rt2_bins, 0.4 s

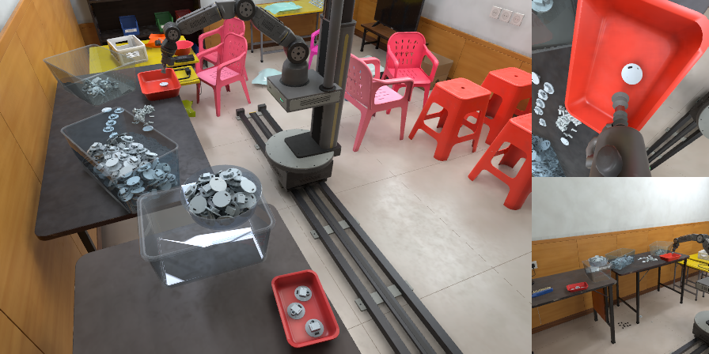R 730 -83 81, 37 -6 -93, -76 -59 -27, 40. Base. Camera 842 1597 769, -27 -71 -65, -93 36 -1

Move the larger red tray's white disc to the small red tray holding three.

0 132 117 93 135 171 127 0 128 128 128
